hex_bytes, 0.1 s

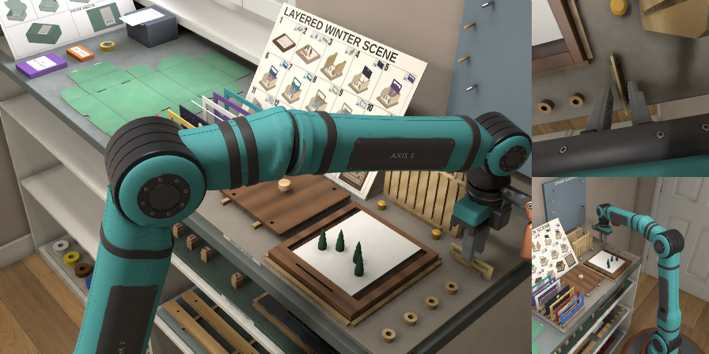R 366 820 920, 1 100 0, 76 -1 65, 21. Base. Camera 875, 0 58 81, 100 1 0

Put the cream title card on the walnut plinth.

8007FF82D800800800CE3800800800
